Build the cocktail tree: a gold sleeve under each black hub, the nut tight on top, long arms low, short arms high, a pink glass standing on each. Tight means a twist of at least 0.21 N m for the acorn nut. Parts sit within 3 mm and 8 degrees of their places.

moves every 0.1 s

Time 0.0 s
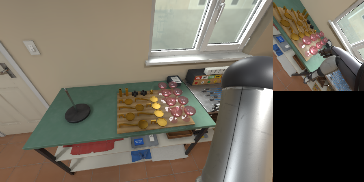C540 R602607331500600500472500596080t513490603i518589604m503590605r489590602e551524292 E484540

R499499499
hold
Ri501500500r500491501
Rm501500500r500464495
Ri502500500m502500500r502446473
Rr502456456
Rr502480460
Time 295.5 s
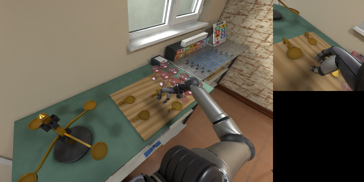C546 R539627357474594477431499572024t513521604i517557605m503557605r489557602e586599281 E463546

R558513500e501502495
R542510499500498498500
R523505499
R510502500
hold
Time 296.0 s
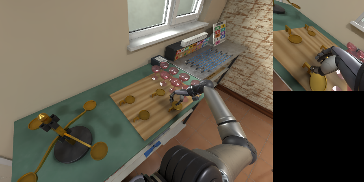C546 R557632357475594476429499571024t513521604i517557605m503557605r489557602e586599279 E463546

hold
hold
R496510496
R492520492
R491527490
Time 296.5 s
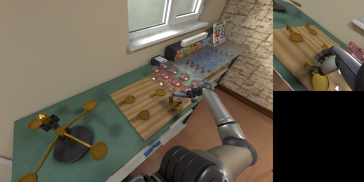C546 R556636355476594476429500570024t513521604i517557605m503557605r489557602e586600278 E463546

R492525492500501500500
R495516495
R497508497
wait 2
R499499500
hold
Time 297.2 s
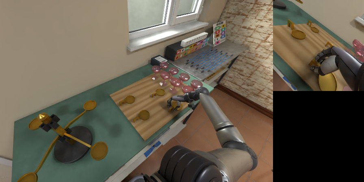C546 R554642353476594476430500571024t513521604i517557605m503557605r489557602e586602275 E463546

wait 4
Rt500505500i500495500m500496500r500495500
hold
Rt500505500i500495500m500496500r500495500
Rt500504500i500495500m500496500r500494500
Rt500504500i500495500m500496500r500495500
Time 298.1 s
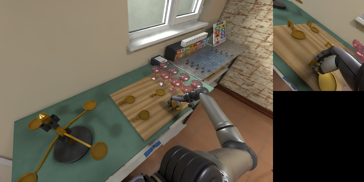C546 R554642353476594476430500571013t513526604i517552605m503552605r489551602e586602275 E463546

Rt500504500i500495500m500496500r500494500
Rt500504500i500494500m500496500r500494500
Rt500504500i500497500m500496500r500494500
Rt500499500i500500499m500496500
Rm500495500r501499499
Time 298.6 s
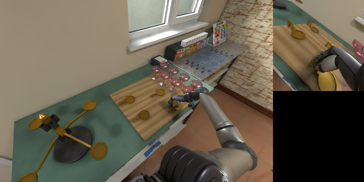C546 R554642353475594476430500571006t513529605i518547606m503546605r489544603e586602275 E463546

Rm500495500
Rt501514496i500492498m500499499r501498499
Rt502525490i499486495m501497497r500498499
Rt503532485i499483493m501494496r500497499
Rt503529486i499483492m501493496r500496498
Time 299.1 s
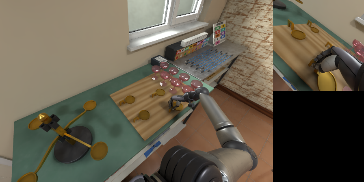C546 R554642353476594476430500571002t514531604i517546605m504545605r490543602e586602275 E463546

Ri500482492m500493496
R499499500
Rt502528486
hold
hold
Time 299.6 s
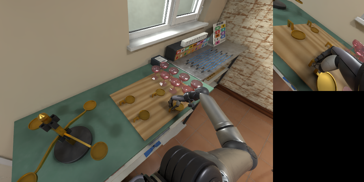C546 R554642353475594476430500571002t514532604i515547606m503545605r489542601e586602275 E463546

R498489500500499499500i501481491e499500502
R495477501500496499500
R487465506501488500500
R478459511501480500500t501527487
R471456516502472500500
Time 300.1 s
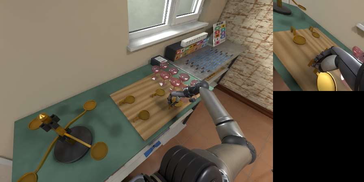C546 R551632355479594474421500562002t514531604i517547606m503545605r489542601e586598281 E463546

R468455519502468500500
R468454520502466501500
R470453521502466501500
R475453520502468501500
R479454520502471501500
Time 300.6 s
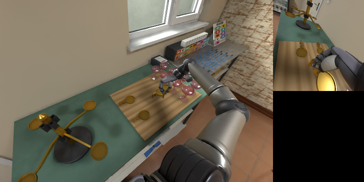C546 R538612364493595469401498515002t514531604i517547606m503545605r489542601e578572304 E463546

R482462517502477501500
R485472513502483501500t500527487r501497499
R490484507
hold
R499497499500499500500
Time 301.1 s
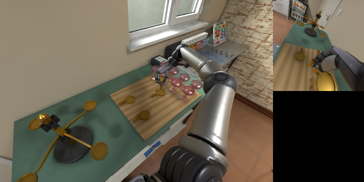C546 R533601369499595469400496492002t514531604i517547606m503545605r490542602e565556314 E463546

hold
hold
R499498499
R499494499e500498500
R499486499e500490500
